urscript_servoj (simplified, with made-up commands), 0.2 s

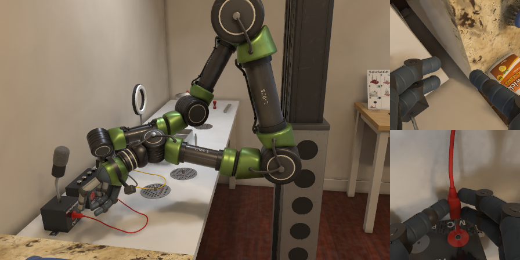R joints -32 26 61 -32 -102 -53, 558 14 50, 13 7 -99, 8 99 8, 8, tips 0 -13 145, 12 11 146, -12 12 146. L joints -4 -23 123 -65 -54 -95, 470 319 190, 58 27 -77, 39 73 55, 31, tips 0 25 145, 12 -24 147, -12 -23 146. Torso joints 717. Base. Camera 86 1038 653, 12 -94 -32, -99 -12 -3
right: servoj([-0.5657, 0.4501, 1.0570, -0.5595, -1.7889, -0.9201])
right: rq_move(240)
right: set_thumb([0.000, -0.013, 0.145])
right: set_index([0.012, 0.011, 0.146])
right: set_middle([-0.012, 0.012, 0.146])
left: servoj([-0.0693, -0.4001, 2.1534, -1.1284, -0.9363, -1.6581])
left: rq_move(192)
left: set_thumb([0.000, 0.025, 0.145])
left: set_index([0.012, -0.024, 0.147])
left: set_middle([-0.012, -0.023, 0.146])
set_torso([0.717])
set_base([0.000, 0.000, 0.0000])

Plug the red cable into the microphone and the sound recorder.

right: servoj([-0.5554, 0.4739, 1.0198, -0.5611, -1.7711, -0.9209])
right: rq_move(255)
right: set_thumb([0.000, 0.010, 0.133])
right: set_index([0.012, -0.012, 0.134])
right: set_middle([-0.012, -0.010, 0.135])
left: servoj([-0.0693, -0.4009, 2.1544, -1.1286, -0.9362, -1.6578])
left: set_thumb([0.000, 0.025, 0.146])
left: set_index([0.012, -0.024, 0.146])
set_base([0.000, 0.000, -0.0001])
